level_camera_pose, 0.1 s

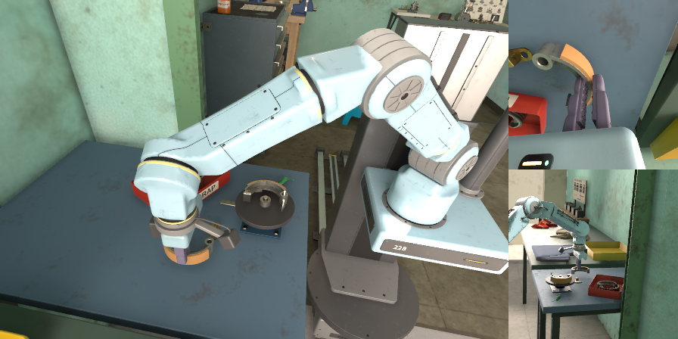R -105 441 313, -1 100 -1, -9 -1 -100, 8. Camera 1273, 3 61 79, 100 -6 0
R474610328499600499491499400008

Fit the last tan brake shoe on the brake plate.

R479601332500600499490499401000
